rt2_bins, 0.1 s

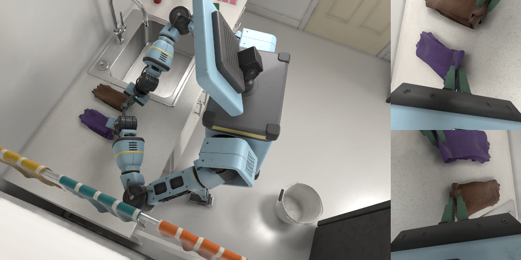R 496 -38 952, 51 20 -84, 86 -16 49, 7. L 513 100 947, 50 -20 -84, -87 -7 -50, 7. Base. Camera 83 590 2173, 4 -43 -90, -97 -25 7

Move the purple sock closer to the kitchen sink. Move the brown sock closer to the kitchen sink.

0 126 128 126 128 128 128 238 126 128 126 128 128 128 245 128 128 128
